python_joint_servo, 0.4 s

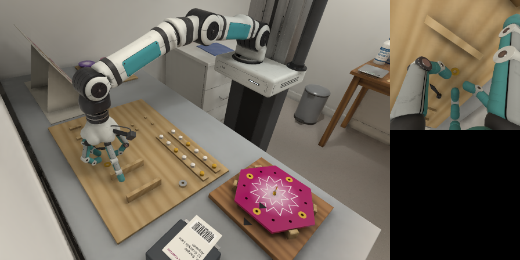R joints -6 72 36 0 72 27, 803 75 842, 0 0 -100, 93 -36 0, 32, tips 0 -24 132, 113 -37 129, 14 20 132, -14 19 132, -112 -36 130. Torso joints 642. Base. Camera 975 635 1378, -56 -57 -60, -75 65 8
arm.servo_j([-0.101, 1.252, 0.632, -0.003, 1.255, 0.467])
arm.gripper.move(0.032)
arm.move_thumb(0.000, -0.024, 0.132)
arm.move_index(0.113, -0.037, 0.129)
arm.move_middle(0.014, 0.020, 0.132)
arm.move_ring(-0.014, 0.019, 0.132)
arm.move_little(-0.112, -0.036, 0.130)
torso.move(0.642)
base.move(0.000, 0.000, 0.000)

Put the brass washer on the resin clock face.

arm.servo_j([-0.101, 1.290, 0.623, -0.003, 1.227, 0.467])
arm.move_thumb(0.000, -0.025, 0.133)
arm.move_middle(0.014, 0.020, 0.133)
arm.move_little(-0.113, -0.037, 0.129)
